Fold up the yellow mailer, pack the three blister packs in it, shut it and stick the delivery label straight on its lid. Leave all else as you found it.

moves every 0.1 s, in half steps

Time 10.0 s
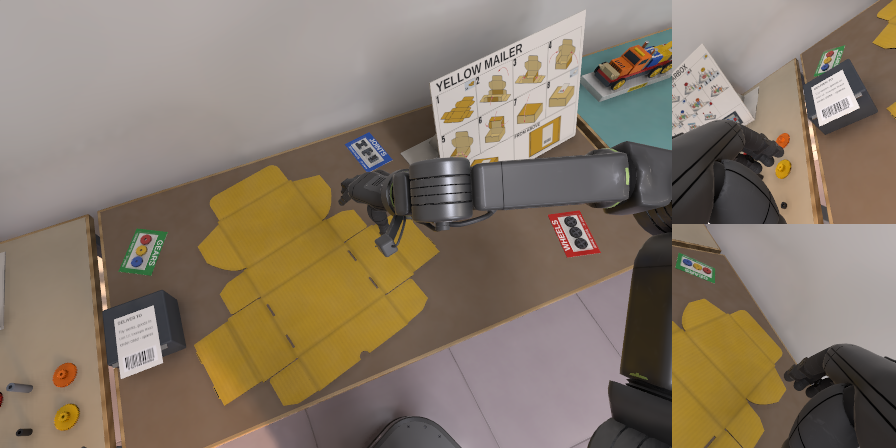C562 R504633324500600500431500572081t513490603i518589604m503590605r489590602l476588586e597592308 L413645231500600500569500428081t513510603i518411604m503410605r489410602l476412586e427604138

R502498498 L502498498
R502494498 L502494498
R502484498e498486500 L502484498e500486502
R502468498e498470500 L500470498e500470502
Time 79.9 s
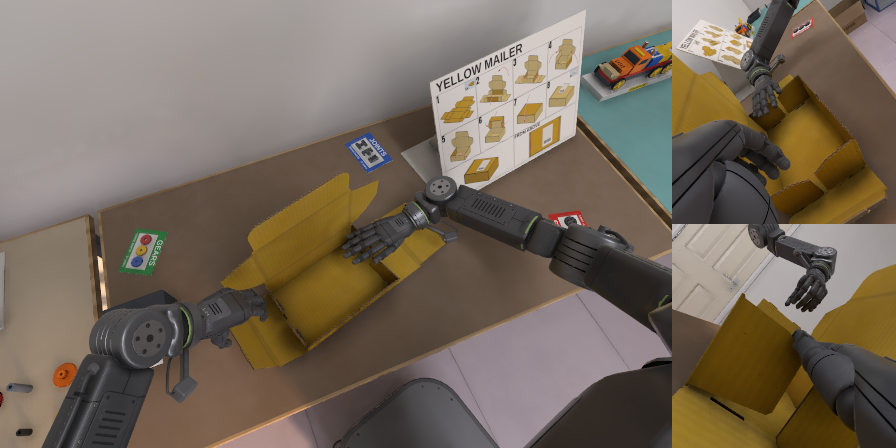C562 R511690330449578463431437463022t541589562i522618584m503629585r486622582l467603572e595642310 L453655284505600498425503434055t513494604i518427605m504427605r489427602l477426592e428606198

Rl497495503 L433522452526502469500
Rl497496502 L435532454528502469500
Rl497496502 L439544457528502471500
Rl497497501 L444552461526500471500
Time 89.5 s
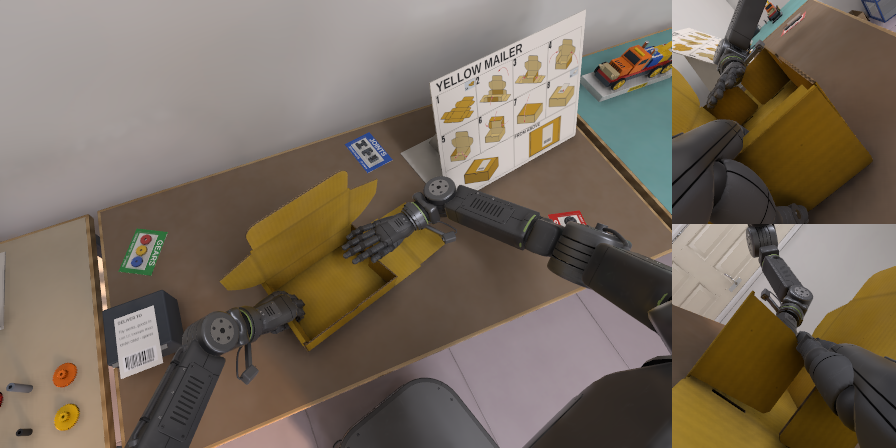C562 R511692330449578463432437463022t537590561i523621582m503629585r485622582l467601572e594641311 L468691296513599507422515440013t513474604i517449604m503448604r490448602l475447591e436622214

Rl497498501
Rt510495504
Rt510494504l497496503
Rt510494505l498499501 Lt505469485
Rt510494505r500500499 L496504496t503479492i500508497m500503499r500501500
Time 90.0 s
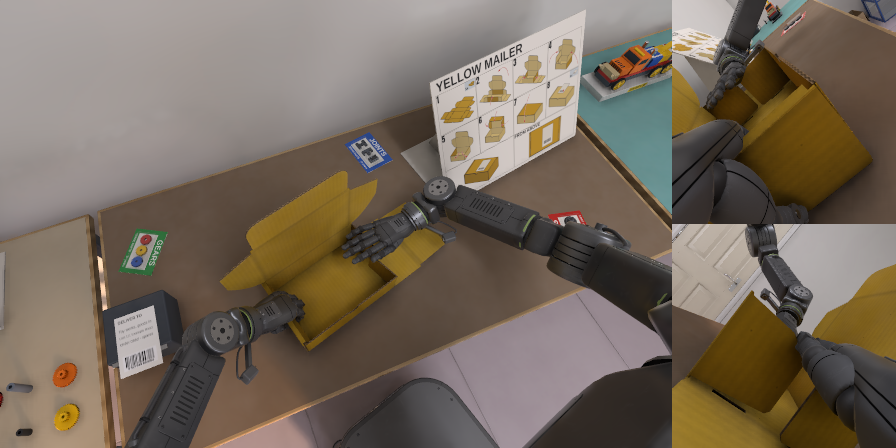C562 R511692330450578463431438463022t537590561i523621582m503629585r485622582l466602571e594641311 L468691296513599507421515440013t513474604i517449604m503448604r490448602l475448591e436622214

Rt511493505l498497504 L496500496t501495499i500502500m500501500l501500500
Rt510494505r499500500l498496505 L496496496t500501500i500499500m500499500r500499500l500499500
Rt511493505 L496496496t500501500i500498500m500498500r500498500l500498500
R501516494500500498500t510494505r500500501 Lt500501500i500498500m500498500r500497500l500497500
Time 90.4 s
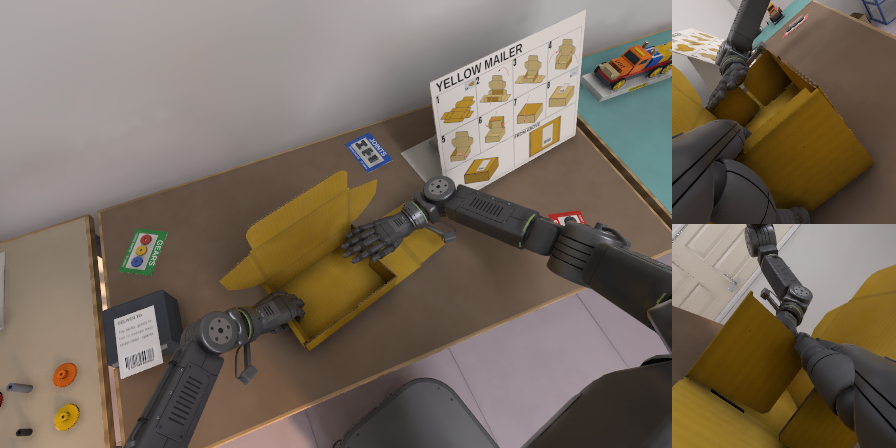C562 R511691331449578463431438463023t537589562i523621582m503629585r485622581l466603571e594641311 L468690296514599507422516439017t513476604i517447604m503447604r490446602l475446591e436621214

Rl499497504 Lt500501500i500498500m500498500
Rt509495505 L498500498t500500501i501498501m500503501r500504500l502505500
R503516494t510495504r500500499l499496505 L498498498500498496500i501498501l502505500
Rt508495504r500499500 L498498498l501501500
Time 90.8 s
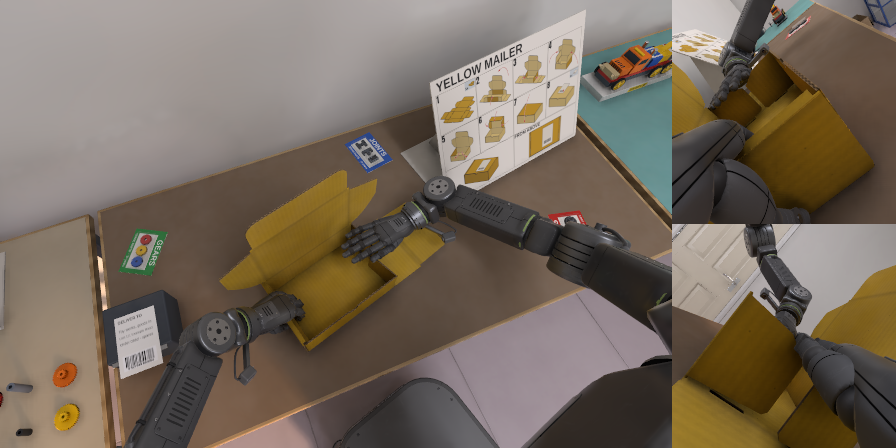C562 R511691331449578463431437463023t538589563i523621582m503629585r485622582l466604570e594641311 L468690296516599507423517439018t512476605i517444606m503448605r490448602l476448592e436622213

Rt508495504r500500499l499494506 L498500498m500505500r500505500l501498500
Rr500500501l499494507 L498502498m500505500r500501500
Rt509495503 L498506498m500506500
Rt508496503r500499501l498494507 Lt501489497i500505498m500502498r500502499l500501500
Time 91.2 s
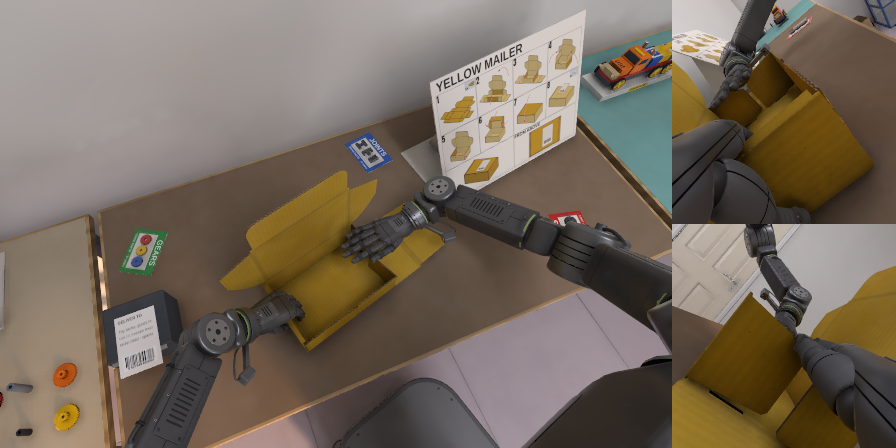C562 R511691331449578463432437463024t537589563i523621582m503629585r485622582l466604570e594641311 L468690296516598507423517439016t512476605i518444606m503451606r489449602l477446592e436622213

Rt509496503r500500499l498493507 L500508498t502477492i500512497m500505497r500503499
Rr500499500l499494506 Lt504467485i499517494m501508495r500504498l500502500
Rt507497502r500501498l499493507 L500506500t504468484i499514495m501510495r501505498l501502500
Rr500499500 L500506500t504468484l501503500
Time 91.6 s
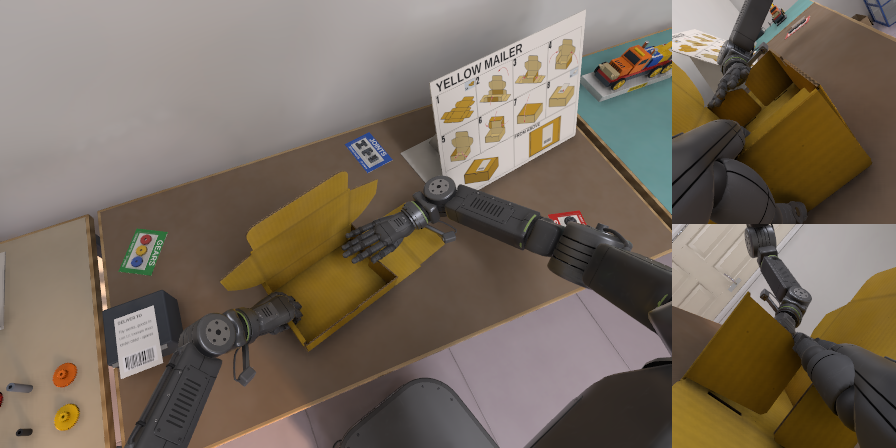C562 R511691331448578464432437462024t539589563i523621582m503629585r486619585l466604571e594641311 L468690296515599507422516439005t513471604i517454603m504454604r490453601l477448592e436622213

Rl499492508 Li500508497m500507497r500502500l501503499
Rl499493507
Rt506497501r499504495l499493507
Rt505498501r499505494l499494506 Lr500503499
Rt506498501r499505493l499493507
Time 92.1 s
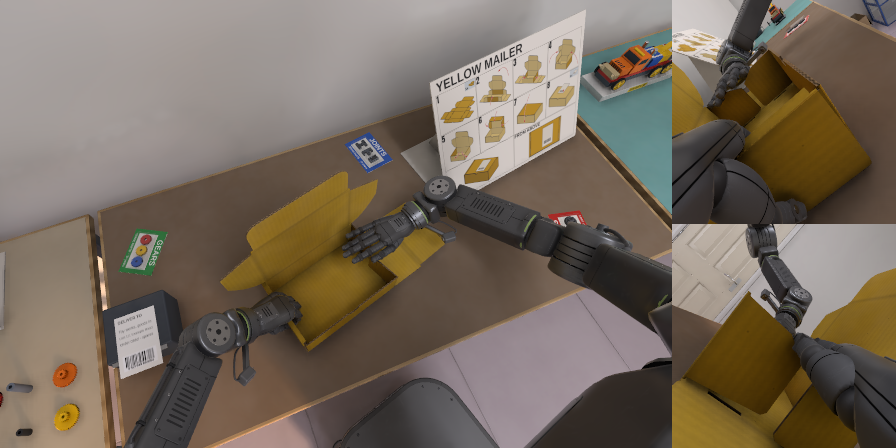C562 R511691331448578464432437462024t538588563i523621582m503629585r485619586l466604571e594641311 L468690295515599507422516439004t513471604i517454603m503454604r489453602l477450591e436622213

Rr500504495l499494506 L502508500t503473487i500506497m501505498l500499501
Rt504499501r501500500l499493506 L502512500t503478490i500504498m501504498
Rt504499501r500499500l499493505 L502520500t502481493i500501499m500503499r501502499
Rt504499500l499493506 L502530500t501484494i501500500m500502499l500501500
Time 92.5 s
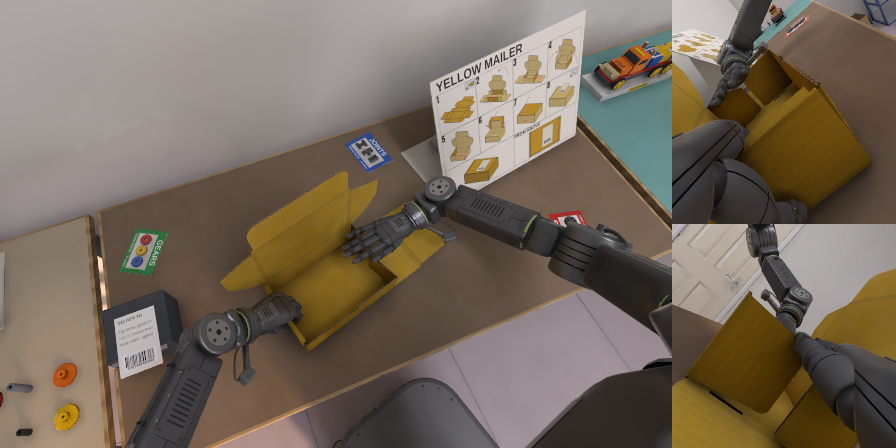C562 R511691330448578464432437462022t538590562i523621582m503629585r486618586l466602572e594641311 L468690296515599508422516439005t513472604i517454603m504454604r490453601l477448592e436622213

Rl499494505 L502538500t501485495i500501500r501500500
Rr500503496l500495503 Lt501486495i500500501
Rt506497502r500504495l500496503 L500538498t501487496i500499500m500501499
Rl501497503 Li500499500
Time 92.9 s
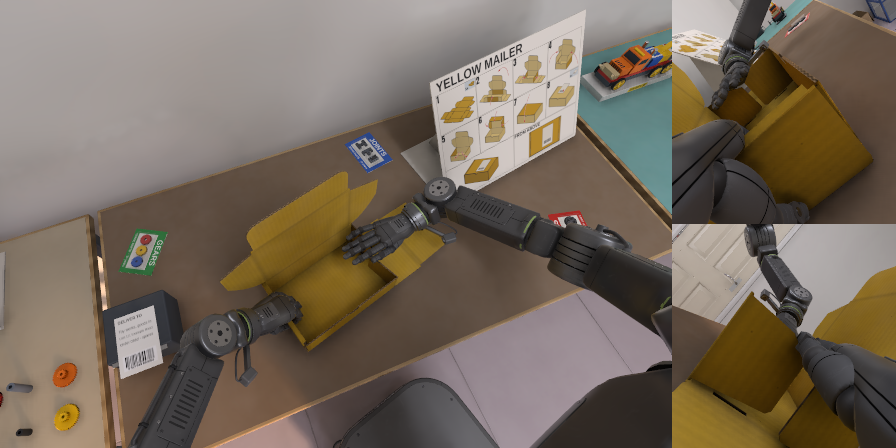C562 R511691330449578463431437463022t537590561i523621582m503629585r485621584l465600573e593641311 L468690296514599509423517439007t514473604i518453604m504454604r490453601l476449592e437622213

Rt507496503r500503496l501499501 Lt500488497r499500500
Rt507497503r500502496 Lm500501500
Rt508496503r500502496l501499502
Rt507497504r500501496l501498503 Li500499500
Rl501500502 L500532496t500489497
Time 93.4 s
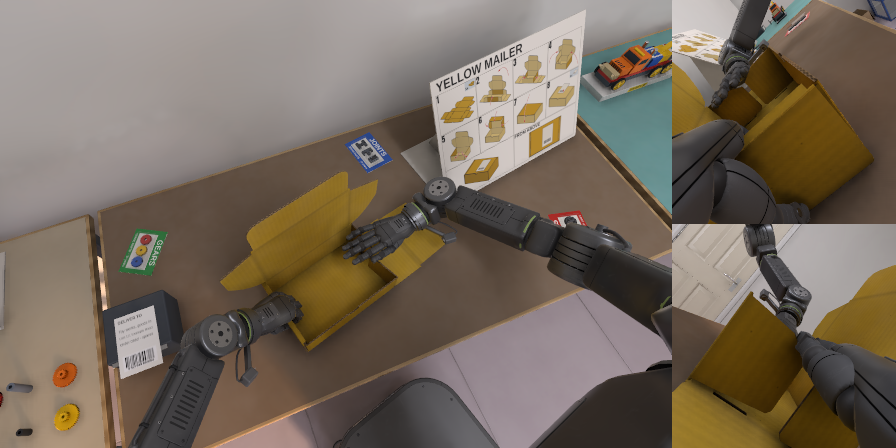C562 R511691330449578463431438463022t537590561i523621582m503629585r485623581l467602572e593641311 L468691296513599510423517439008t514473605i518453603m504453605r489452602l476450592e436622213

Rt507496504r500499499l501498503 L500522496t500490497i500498501
Rt507495504r500500501 L500518496m500501500
Rt508494504r500499502l500495506 L500526496t500491498
Rt506496504r500498503l500495506 L500536496i500499500m500500499
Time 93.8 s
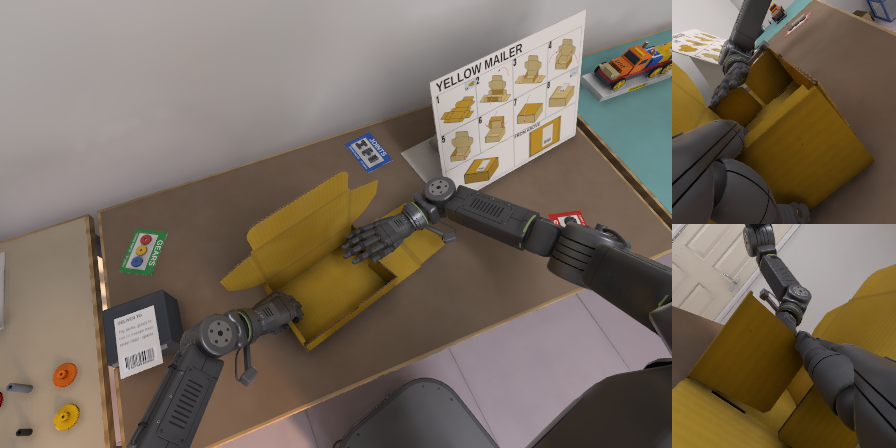C562 R511691330449578463431437463022t538590561i523621582m503629585r485622581l468604570e594641311 L468690296514599509423517439009t514473605i518451604m504453605r489452602l476450592e436622213

Rt507496504r500499501l499494506 Lt500492498
Rt507496504 L500536496
hold
Rt508495504l499494506 Lm500500501
